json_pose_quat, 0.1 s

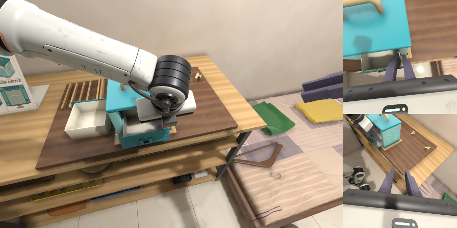R 419 -328 265, 40 58 -71, 82 -57 0, 34. L 453 21 113, 41 9 -91, 23 -97 0, 18. Base. Camera 149 -1 486, 67 -1 -74, -1 -100 0
{"right": {"position": [0.419, -0.328, 0.265], "rotation": [0.177, -0.820, -0.428, -0.337], "gripper": 0.034}, "left": {"position": [0.453, 0.021, 0.113], "rotation": [0.023, -0.970, -0.111, -0.213], "gripper": 0.018}, "base": [0.000, 0.000, 0.000]}

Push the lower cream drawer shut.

{"right": {"position": [0.418, -0.328, 0.266]}, "left": {"position": [0.436, 0.027, 0.138], "rotation": [0.025, -0.967, -0.110, -0.227]}}
